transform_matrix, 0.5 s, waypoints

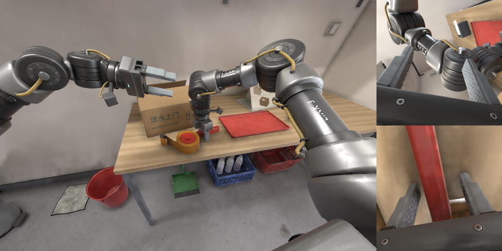R 587 -248 15, 2 -14 -99, -99 -13 0, 55. L 495 -83 328, -23 -95 -22, 58 5 -81, 68. Base. Head -17 38. Camera 133 -26 465, 76 -23 -61, -30 -96 0
right matrix: 0.129 -0.991 0.023 0.587 -0.981 -0.131 -0.140 -0.248 0.142 -0.005 -0.990 0.015; gripper: 0.055
left matrix: -0.780 0.583 -0.229 0.495 0.314 0.048 -0.948 -0.083 -0.542 -0.811 -0.221 0.328; gripper: 0.068
base: 0.000 0.000 0.000
head: -0.300 0.659

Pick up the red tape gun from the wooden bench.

right matrix: 0.129 -0.991 0.024 0.587 -0.981 -0.131 -0.140 -0.248 0.142 -0.006 -0.990 0.016; gripper: 0.002
left matrix: -0.777 0.584 -0.236 0.494 0.320 0.044 -0.946 -0.083 -0.542 -0.811 -0.221 0.328
base: -0.001 0.000 0.000
head: -0.314 0.658
